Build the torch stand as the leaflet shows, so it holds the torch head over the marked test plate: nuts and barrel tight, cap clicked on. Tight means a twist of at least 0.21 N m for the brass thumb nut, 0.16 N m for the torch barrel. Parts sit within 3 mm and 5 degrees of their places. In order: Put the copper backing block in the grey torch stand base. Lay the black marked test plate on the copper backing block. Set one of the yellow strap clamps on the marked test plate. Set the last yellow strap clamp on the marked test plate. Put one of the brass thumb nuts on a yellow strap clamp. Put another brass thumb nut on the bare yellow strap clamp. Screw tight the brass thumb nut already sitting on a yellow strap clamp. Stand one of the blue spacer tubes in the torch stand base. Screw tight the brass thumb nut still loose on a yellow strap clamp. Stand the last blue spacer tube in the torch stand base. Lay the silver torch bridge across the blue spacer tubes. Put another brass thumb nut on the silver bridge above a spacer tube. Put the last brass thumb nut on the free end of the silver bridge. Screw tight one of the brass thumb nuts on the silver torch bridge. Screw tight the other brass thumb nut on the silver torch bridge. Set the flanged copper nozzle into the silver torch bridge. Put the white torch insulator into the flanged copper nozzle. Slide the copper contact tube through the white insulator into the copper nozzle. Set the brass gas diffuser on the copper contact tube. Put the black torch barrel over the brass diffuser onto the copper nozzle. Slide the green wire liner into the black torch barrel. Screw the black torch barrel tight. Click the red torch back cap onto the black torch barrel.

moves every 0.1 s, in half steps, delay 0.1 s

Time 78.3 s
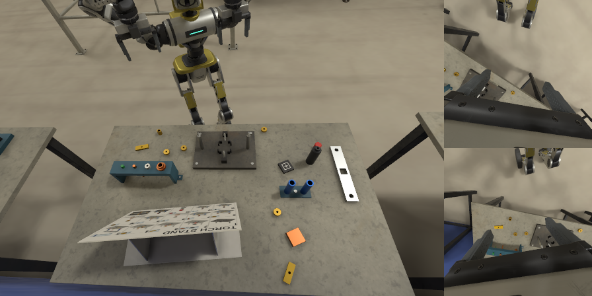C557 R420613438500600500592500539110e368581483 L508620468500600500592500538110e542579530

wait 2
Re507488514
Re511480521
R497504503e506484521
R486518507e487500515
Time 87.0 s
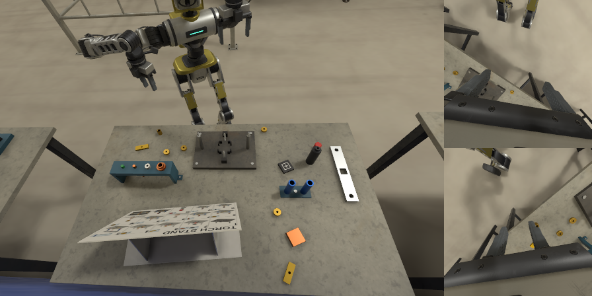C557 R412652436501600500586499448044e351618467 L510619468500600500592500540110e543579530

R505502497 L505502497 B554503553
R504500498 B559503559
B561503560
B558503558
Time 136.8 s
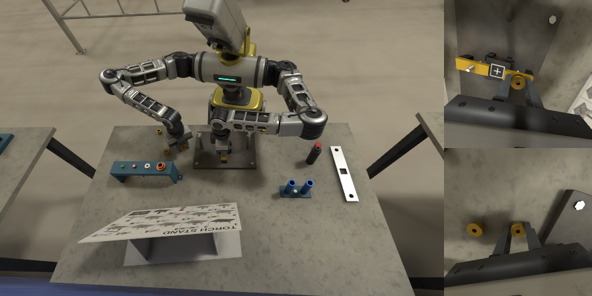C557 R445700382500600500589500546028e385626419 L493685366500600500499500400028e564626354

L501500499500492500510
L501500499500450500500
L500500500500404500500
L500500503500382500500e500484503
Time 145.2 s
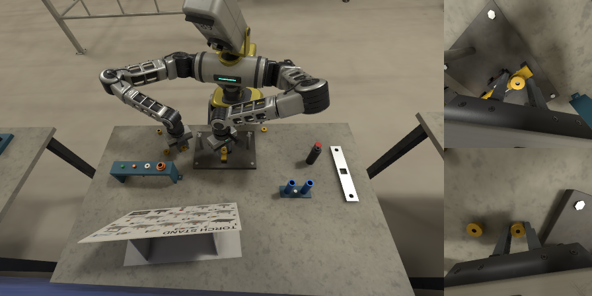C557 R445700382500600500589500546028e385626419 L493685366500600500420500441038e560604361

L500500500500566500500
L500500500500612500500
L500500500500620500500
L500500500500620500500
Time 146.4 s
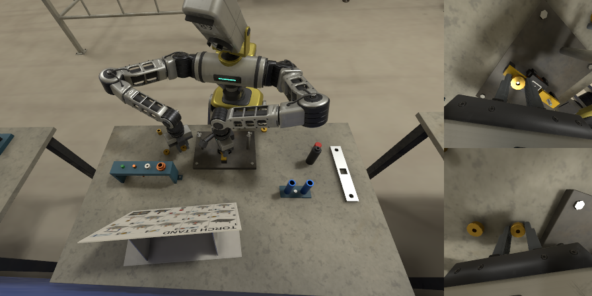C557 R445700382500600500589500546028e385626419 L493685366500600500472500596029e563615357

L500500500500620500500
L500500500500620500500e503512497
L501500499500622500500
L501500499500622500500
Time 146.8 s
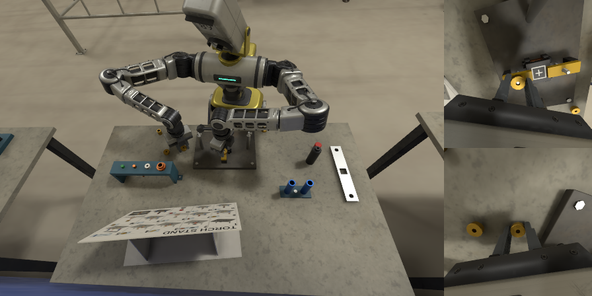C557 R445700382500600500589500546028e385626419 L493685366500600500557500582029e564619356

L501500499500620500500
L501500499499620501500e501510499
L500500500499620501500
L500500500500620500500
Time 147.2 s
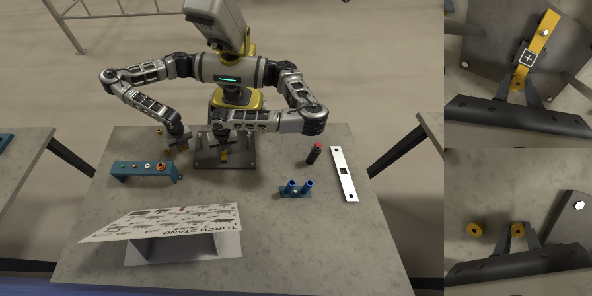C557 R445700382500600500589500546028e385626419 L493685367500600500600500507029e564622355

L500500500500622500500
L500500500500622500500e501508499
L500500500500620500500
L500500500500620500500
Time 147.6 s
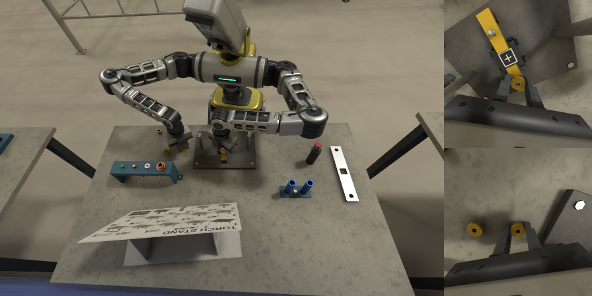C557 R445700382500600500589500546028e385626419 L493685366500600500568500427029e564625354

L500500500500612500500
L500500500500572500500
L500500500500528500500
hold
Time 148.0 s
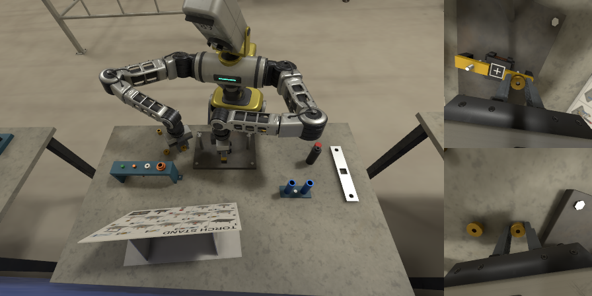C557 R445700382500600500589500546028e385626419 L493685366500600500501500400029e564627354

hold
L500500500500450500510e501490501
L500500500500400500509
L500500500500380500500
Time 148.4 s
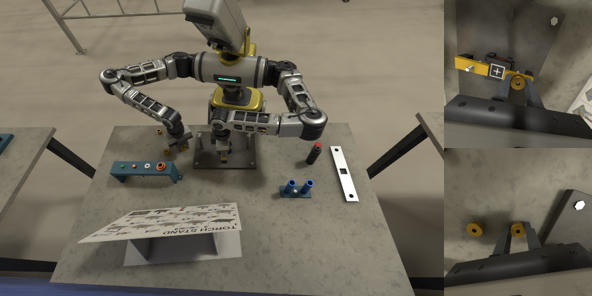C557 R445700382500600500589500546028e385626419 L493685366500600500512500401031e564627354

L500500500500378500500
L500500500500378500500e500484503
L500500500500378500500
L500500500500378500500
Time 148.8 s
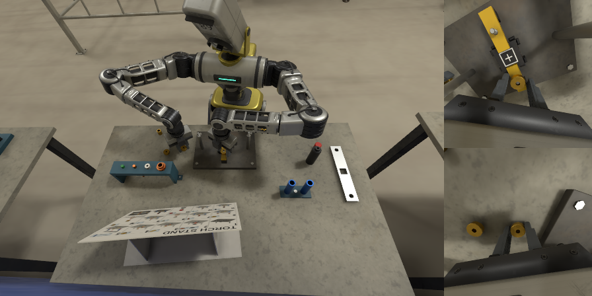C557 R445700382500600500589500546028e385626419 L493685366500600500578500438038e564624355

L500500500500380500500
L500500500500380500500e497484503
L500500500500378500500
L500500500500378500500
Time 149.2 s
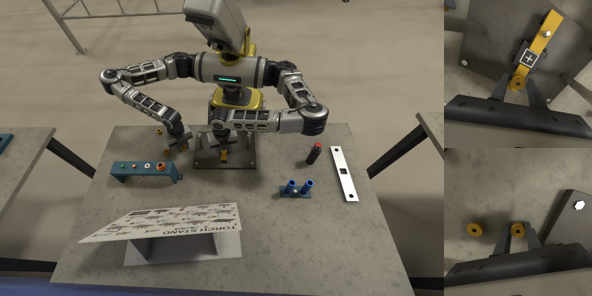C557 R445700382500600500589500546028e385626419 L493685366500600500594500533038e564621355

L500500500500378500500e499482504
L500500500500380500500
L500500500499380501500
L500500500499378501500
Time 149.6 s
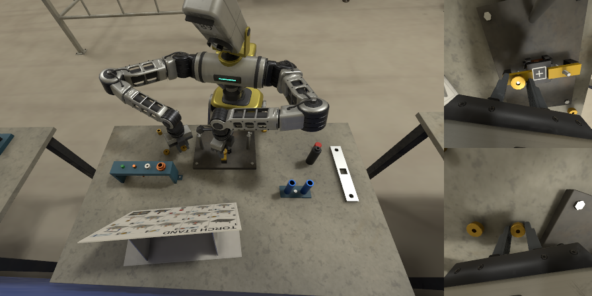C557 R445700382500600500589500546028e385626419 L493685366500600500533500594038e563618356

L500500500500378500500e498480506
L500500500501378501500
L500498500500378500500
L500500500500380500500
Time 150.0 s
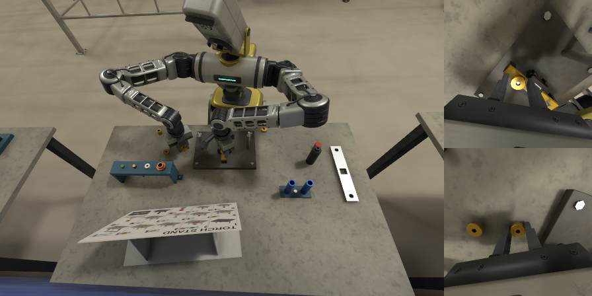C557 R445700382500600500589500546028e385627419 L493685366500600500447500585038e563614357

L500500500500380500500e493476507
L500500500500378500500
L500500500500378500500
L500500500500380500500
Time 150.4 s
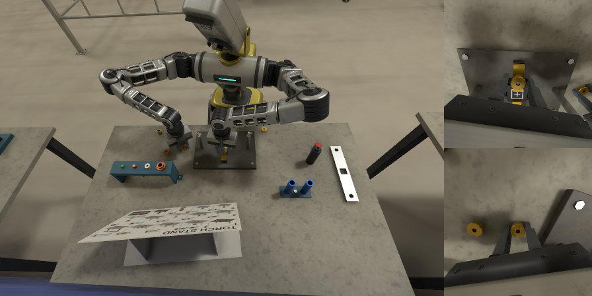C557 R445700382500600500589500546028e385626419 L493685366500600500401500511038e562610358

L500500500500396500462e494476510
L500500500500478500500
L500500500500566500500
L500500500500610500500
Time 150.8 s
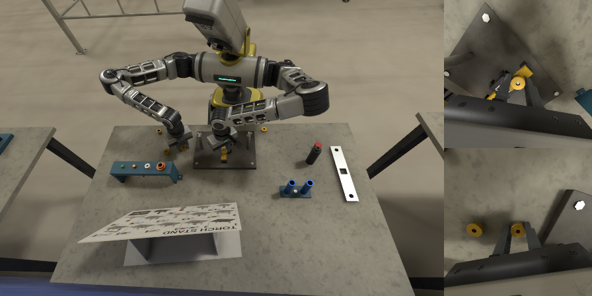C557 R445700382500600500589500546028e385626419 L493685366500600500411500453029e561606360

L500500500500620500500
L500500500500620500500
L500500500500620500500e505516494
L500500500500620500500
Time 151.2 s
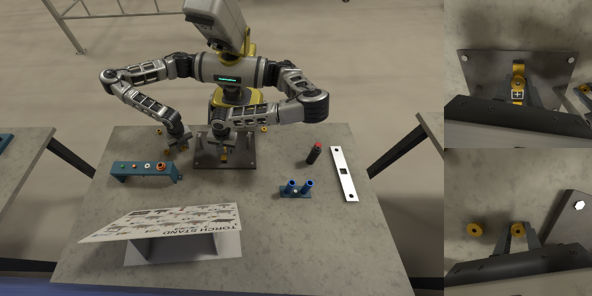C557 R445700382500600500589500546028e385626419 L493685366500600500406500535029e562612358

L500500500500620500500
L500500500500620500500
L500500500500620500500
L500500500500620500500e503512497
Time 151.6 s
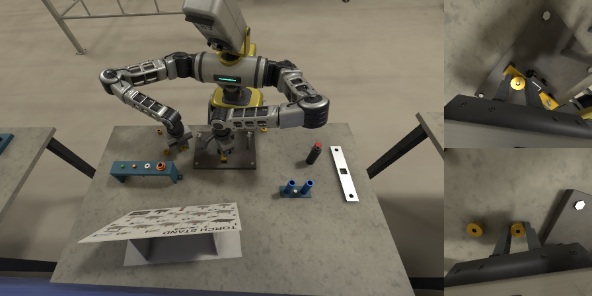C557 R445700382500600500589500546028e385626419 L493685366500600500468500595029e563616356

L500500500500620500500
L501500499500620500500
L501500499500620500500
L501500499500620500500
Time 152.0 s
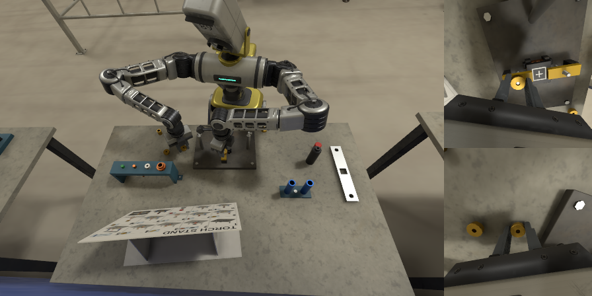C557 R445700382500600500589500546028e385627419 L493685366500600500553500585029e564619356

L500500500500620500500e499506499
L500500500500620500500
L500500500500620500500
L500500500500620500500
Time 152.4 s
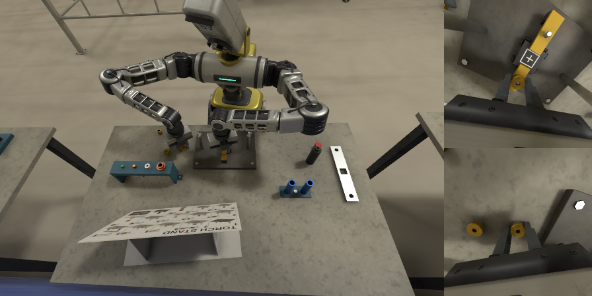C557 R445700382500600500589500546028e385626419 L493685366500600500599500512028e564622355

L500500500500612500500
L500500500500572500500
L500500500500530500500
hold
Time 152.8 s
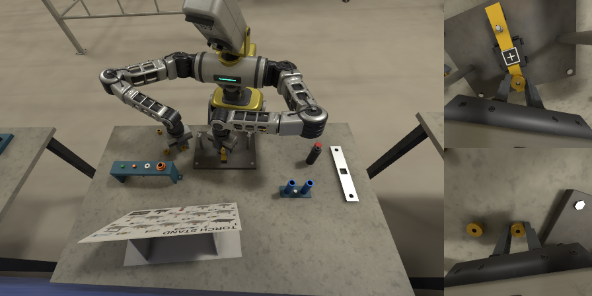C557 R445700382500600500589500546028e385626419 L493686366500600500584500446029e564625354

hold
hold
L500500500500524500500
L500500500500544500500
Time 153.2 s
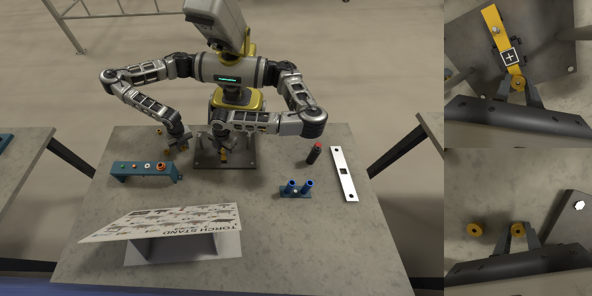C557 R445700382500600500589500546028e385626419 L493686366500600500581500441029e564625354

L500500500500554500500e500498500
L500500500500554500500
L501500501500554500500
L501500501500554500500
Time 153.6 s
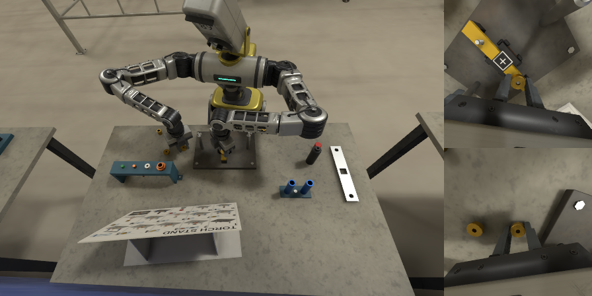C557 R445700382500600500589500546028e385626419 L493685366500600500555500416029e564625354

L500500500499554501500
L500500500500550500500
L500500500500532500500
hold
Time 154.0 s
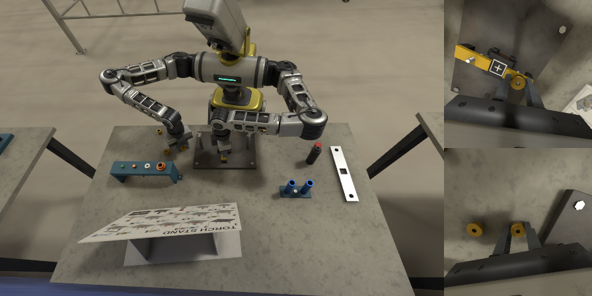C557 R445700382500600500589500546028e385626419 L493685366500600500517500401030e564627354

hold
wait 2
L500500500500500500510
L500500500500500500509
hold
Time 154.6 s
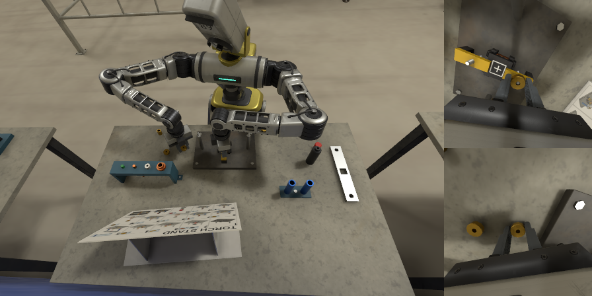C557 R445700382500600500589500546028e385626419 L493685366500600500515500401031e564627354

hold
R503492503 L501492499500496500500
R507478507500498500500 L501478499500486500500
R520462520500488500500 L512458492500470500500
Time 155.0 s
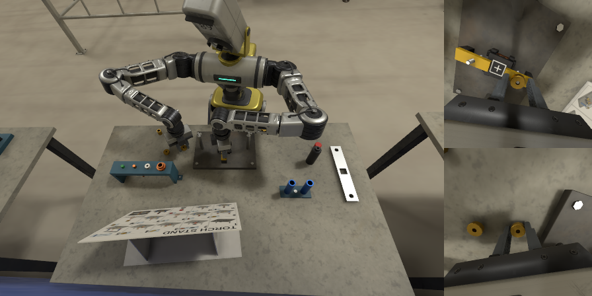C557 R445698382500600500589500546028e385626419 L493684366500600500517500401038e564626354

R539446540500476500500 L530438481500450500500
R557436553500466500500 L557440465500438500510e562468517
R569434561500460500500 L582464450500438500500e585480524
R579438556501456501500 L597486439500442500500e597498529
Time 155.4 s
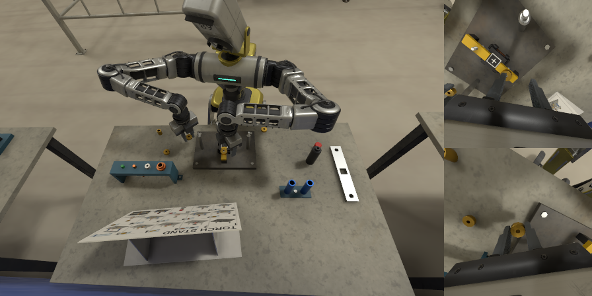C557 R455687391500600499578500562028e387621418 L502673361500600500552500415048e572621356

R590442543501450501500 L602496436500444500500e593506534
R600454519503446500500 L604500434501446499500
R607470491501446499500e597472423 L604502434501448499500
R607488469501448499500e602488427 L604502434500450500500
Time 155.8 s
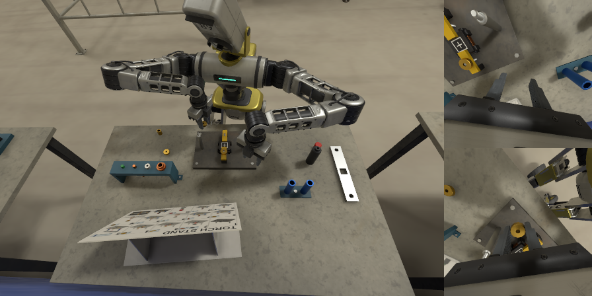C557 R474676398499600500550501587028e401611405 L524672347500600500582501443048e592621363

R601502461501452499500e597504436 L602500436499450499500
R579514465500464497500e576516453 L600500439499450499500
R545524476499478499500e544516472 L595502440500450500500
R519524487499490499500 L579500450500460500500
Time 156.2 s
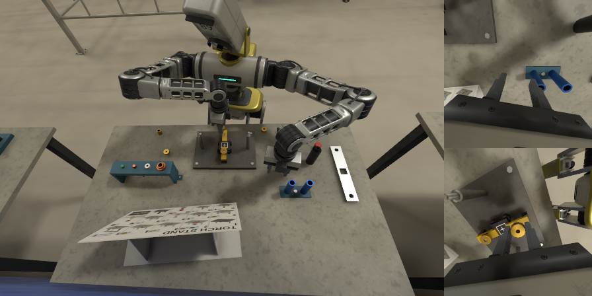C557 R493677391500600501521500598028e420610392 L545672333499600500597501477048e605624371

R507512495 L555500465500472497500
L530500481500484497500
L512500492
hold
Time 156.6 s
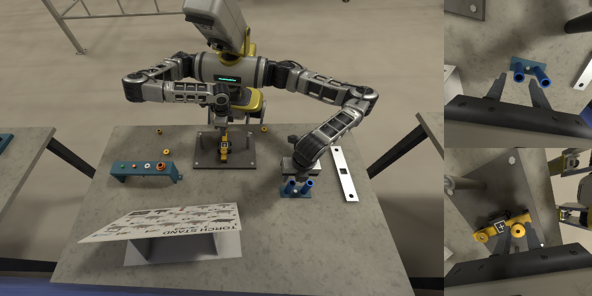C557 R494679390500600500519500598028e423612390 L555672326500600500600500495048e609626374

hold
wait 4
R500508500 L500510500
R499516501 L501522499
R500520503 L501536499
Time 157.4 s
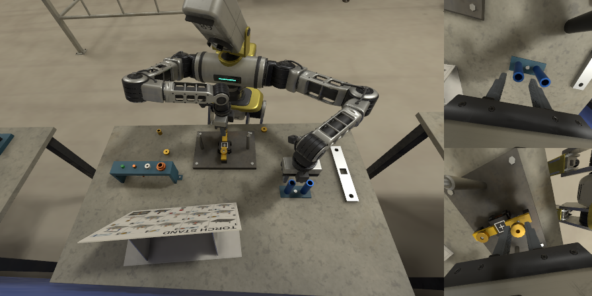C557 R494680390500600500519500598028e423612390 L556673326500600500600500496048e609626374

R500518500 L501542499
R500514500 L501538499
R500512500 L500526500
L500514500
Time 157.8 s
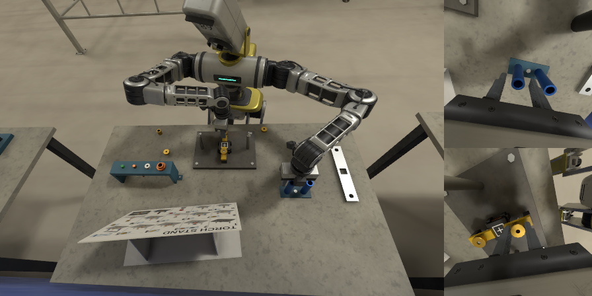C557 R494683390500600500519500598028e423614389 L556681326500600500600500496048e609629374

R500502500 L500506500
hold
hold
L500500500499500501460
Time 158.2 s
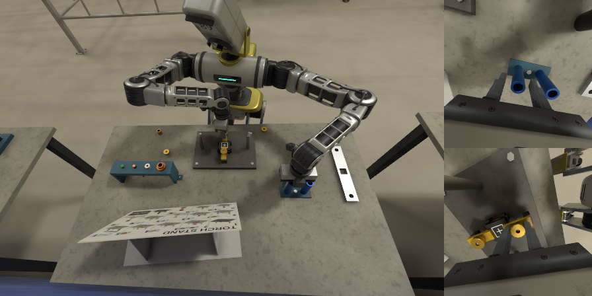C557 R494684390500600500519500598028e423615389 L556683326500600500600500496048e609630374

L500500500500500500460
L500500500500500500460
hold
hold
hold
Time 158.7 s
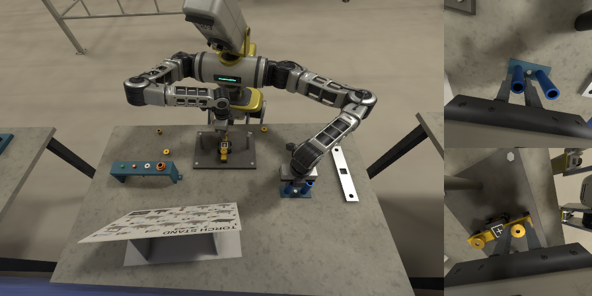C557 R494684390500600500519500598028e423615389 L556683326500600500600500496025e609630375

R500502500500550500500
R500502500500598500500e506478505
R500502500500618500500
R500502500500620500500
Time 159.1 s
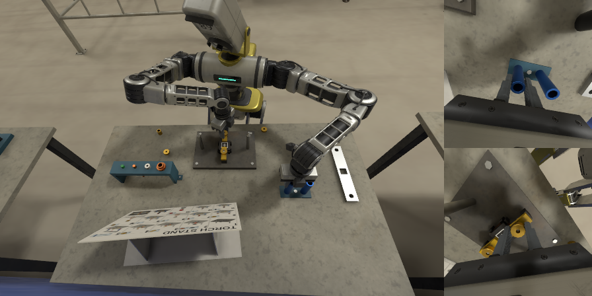C557 R494684390500600500552500586028e424613389 L556683326500600500600500496025e609630375

R500502500500620500500e509472508
R500502500500620500500
R500502500500620500500
R500502500500620500500e513470512
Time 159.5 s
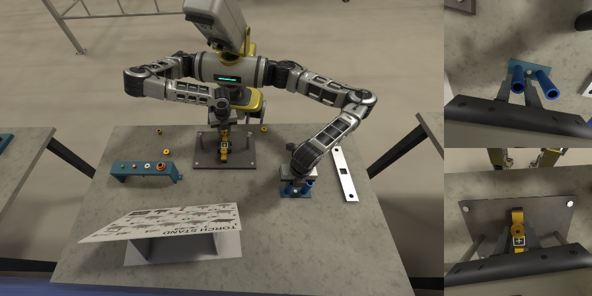C557 R494684390500600500600500503028e425607391 L556683326500600500600500496025e609630375

R501502501500620500500
R503502500500620500500
R503502500500620500500e515466513
R503502500500620500500
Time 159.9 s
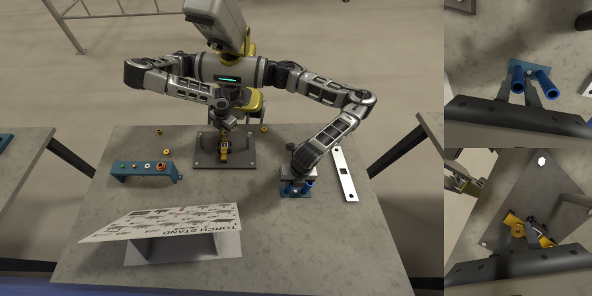C557 R494684390500600500566500425028e428601393 L556683326500600500600500496025e609630375

R501502499500622500500
R501502499499622499500e522462520
R501502499500620500500
R501502499500620500500e530460524
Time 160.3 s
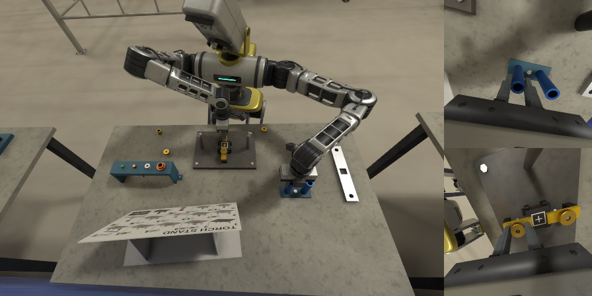C557 R494684390500600500482500402028e432594397 L556683326500600500600500496025e609630375

R501502499499620499500
R501502499499620499500
R501500499500620500500
R501500499500620500500e546462535
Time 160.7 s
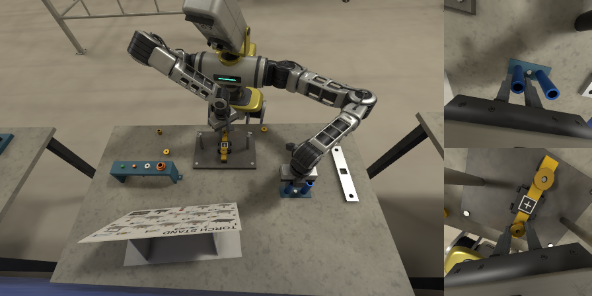C557 R494684390500600500418500442028e438585402 L556683326500600500600500496025e609630375

R501500499500620500500
R501500499500620500500
R501500499500620500500
R501500499500620500500
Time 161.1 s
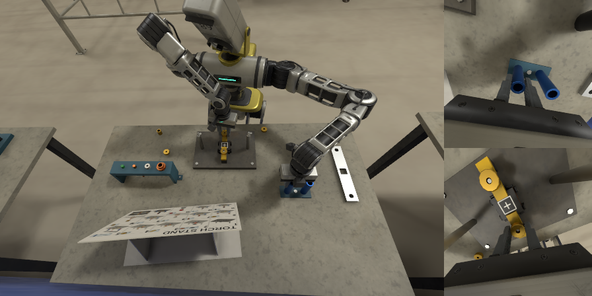C557 R494685390500600500407500537028e447578410 L556683326500600500600500496025e609630375

R501500499500620500500e534486522
R500500500500612500500e515496508
R500500500500570500500 L499500499
R500500500500526500500
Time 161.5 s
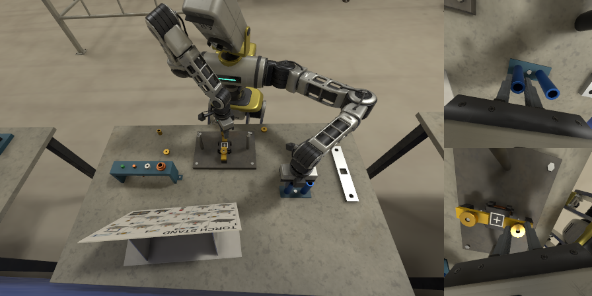C557 R494685390500600500465500594028e454574415 L556683326500600500600500496025e609630375

hold
hold
R500502500500452500510e476512479
R500502500500404500500
